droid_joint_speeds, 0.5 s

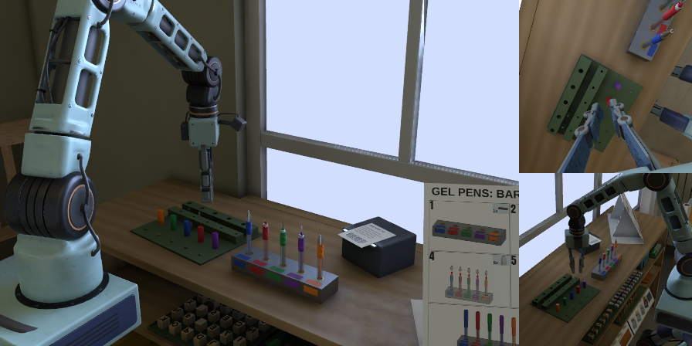R joints -17 22 -12 106 5 52 58, 488 59 132, 0 0 -100, -82 -57 0, 20. Torso joints 283. Camera -509 -759 644, 78 52 -34, 56 -83 -1

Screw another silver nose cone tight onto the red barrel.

[0.04, 0.28, 0.36, -0.18, -0.18, -0.11, -1.08, 0.86, 0.000]
